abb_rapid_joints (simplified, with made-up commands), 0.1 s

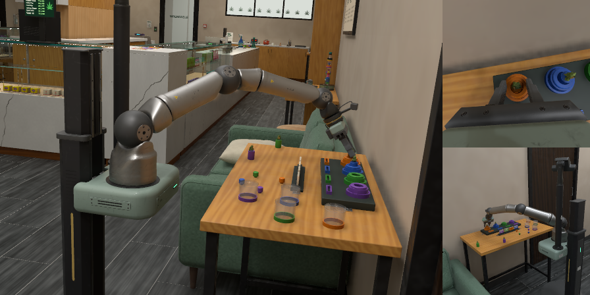R joints 123 -64 132 53 25 46 -147, 712 415 74, 57 -4 -82, -7 -100 0, 42. Torso joints 440. Base. Camera 588 -1315 488, -20 95 -25, 97 22 6
MoveAbsJ [123.2,-64.5,132.3,52.9,24.7,46.2,-147.2], v10, fine, tool0;
g_MoveTo 41.7;
Set_torso [440.3];
Set_base [0.0,0.0,0.0];

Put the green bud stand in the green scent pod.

MoveAbsJ [122.0,-63.1,131.5,52.9,24.2,47.9,-146.6], v150, fine, tool0;
